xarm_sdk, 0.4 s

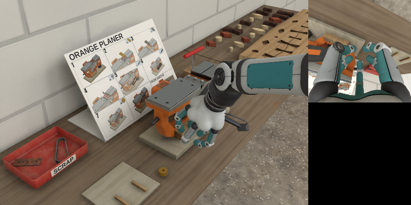R 625 -253 113, 44 -8 -89, 51 84 18, 38, tips 0 -27 147, 26 -9 146, 16 22 147, -16 22 147, -26 -8 147. Base. Camera 237 390 698, 53 -65 -54, -78 -63 0
arm.set_servo_cartesian([624.7, -252.9, 112.9, 168.8, 24.2, 144.0])
arm.set_gripper_position(206)
arm.move_thumb(0.0, -27.1, 146.6)
arm.move_index(25.6, -8.7, 146.2)
arm.move_middle(16.3, 21.6, 146.7)
arm.move_ring(-15.8, 22.1, 146.8)
arm.move_little(-26.2, -8.3, 146.8)
base.move(0.0, 0.0, 0.0)

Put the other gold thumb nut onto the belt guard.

arm.set_servo_cartesian([653.8, -176.8, 83.2, 178.4, 2.7, 139.8])
arm.move_thumb(0.0, -27.6, 146.2)
arm.move_index(25.8, -8.8, 146.3)
arm.move_middle(16.2, 21.6, 146.8)
arm.move_ring(-16.0, 22.3, 146.9)
arm.move_little(-26.1, -8.3, 146.8)
base.move(0.1, -0.1, 0.0)
